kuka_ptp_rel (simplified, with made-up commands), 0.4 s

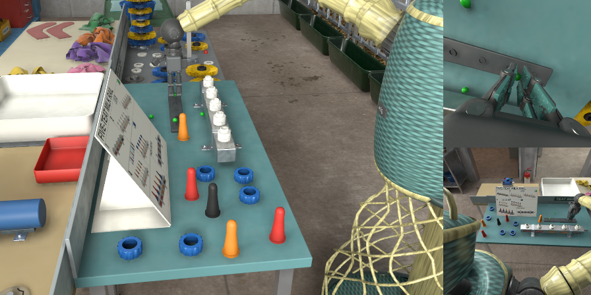R joints 120 54 37 84 -68 -65 10, 797 -531 57, 0 1 -100, 13 -99 -1, 12. Torso joints 619. Base. Camera 639 1053 717, -1 -87 -50, -100 1 2

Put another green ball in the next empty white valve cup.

PTP_REL {A1 11.08, A2 5.57, A3 -2.89, A4 13.59, A5 -4.07, A6 -4.39, A7 7.96}
GRIP(8.7)
